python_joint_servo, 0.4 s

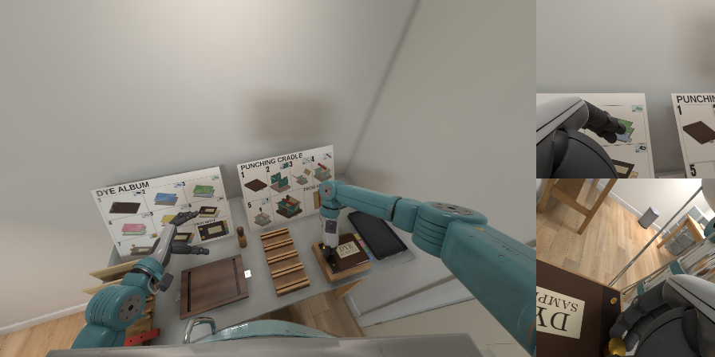R joints 57 27 -86 59 95 -91 -137, 373 -221 74, 1 -1 -100, -98 21 -1, 14, tips 15 32 124, 24 61 125, 6 60 125. L joints -31 12 2 132 27 -29 32, 360 192 230, 49 -60 -63, -87 -39 -30, 96, tips 15 12 123, 21 -106 124, 4 -106 125. Torso joints 507. Base. Camera 101 -2 716, 70 -2 -72, -3 -100 0
right.servo_j([0.990, 0.467, -1.504, 1.031, 1.650, -1.585, -2.396])
right.gripper.move(0.014)
right.move_thumb(0.015, 0.032, 0.124)
right.move_index(0.024, 0.061, 0.125)
right.move_middle(0.006, 0.060, 0.125)
left.servo_j([-0.543, 0.205, 0.036, 2.306, 0.479, -0.508, 0.557])
left.gripper.move(0.096)
left.move_thumb(0.015, 0.012, 0.123)
left.move_index(0.021, -0.106, 0.124)
left.move_middle(0.004, -0.106, 0.125)
torso.move(0.507)
base.move(0.000, 0.000, 0.000)

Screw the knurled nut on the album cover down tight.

right.servo_j([0.817, 0.750, -1.314, 1.302, 1.798, -1.138, -1.706])
right.gripper.move(0.000)
right.move_thumb(0.016, 0.042, 0.121)
right.move_index(0.023, 0.056, 0.124)
right.move_middle(0.006, 0.055, 0.124)
left.servo_j([-0.543, 0.204, 0.036, 2.306, 0.478, -0.509, 0.557])
